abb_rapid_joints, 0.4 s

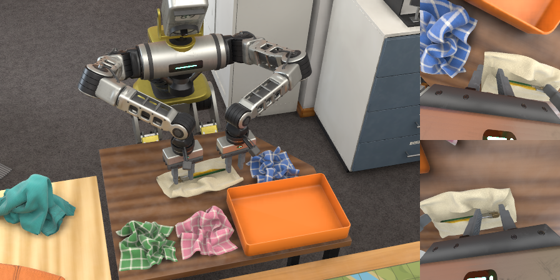R joints 120 22 -121 86 -60 75 -135, 484 -105 848, 0 0 -100, 13 -99 0, 39. L joints 110 20 -106 84 -70 83 -112, 476 63 844, -1 0 -100, 12 -99 0, 30. Torso joints 233. Base. Camera 1727 -407 2164, -71 22 -67, 28 96 2
T_ROB_R: MoveAbsJ [120.0,22.0,-120.9,86.1,-60.2,75.4,-134.9], vmax, fine, tool0;
T_ROB_R: g_MoveTo 38.5;
T_ROB_L: MoveAbsJ [110.2,19.7,-106.3,84.4,-69.8,83.3,-112.3], vmax, fine, tool0;
T_ROB_L: g_MoveTo 30.4;
Set_torso [233.2];
Set_base [0.0,0.0,0.0];

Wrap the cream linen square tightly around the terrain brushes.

T_ROB_R: MoveAbsJ [119.0,23.6,-121.7,87.4,-61.7,74.1,-135.2], vmax, fine, tool0;
T_ROB_L: MoveAbsJ [108.4,18.8,-107.0,83.8,-71.0,81.7,-112.0], vmax, fine, tool0;
Set_base [-0.1,0.0,0.0];
